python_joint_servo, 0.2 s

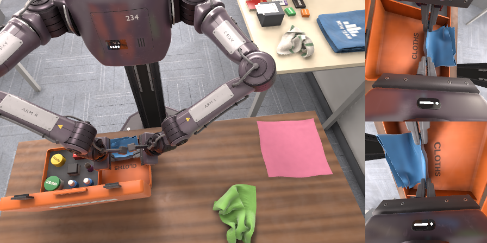R joints 95 32 -122 104 -62 10 70, 382 -133 50, -22 5 -97, 98 1 -22, 4. L joints 84 30 -118 102 -31 11 -105, 381 -33 53, -18 -57 -80, -98 0 22, 3. Torso joints 761. Base. Camera 771 117 939, -50 4 -86, 11 99 -2
right.servo_j([1.658, 0.560, -2.137, 1.823, -1.078, 0.170, 1.226])
right.gripper.move(0.004)
left.servo_j([1.474, 0.532, -2.057, 1.788, -0.547, 0.201, -1.838])
left.gripper.move(0.003)
torso.move(0.761)
base.move(0.000, 0.000, 0.000)

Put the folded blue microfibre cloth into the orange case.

right.servo_j([1.639, 0.542, -2.144, 1.783, -1.058, 0.137, 1.208])
right.gripper.move(0.002)
left.servo_j([1.456, 0.516, -2.063, 1.742, -0.527, 0.193, -1.866])
left.gripper.move(0.000)
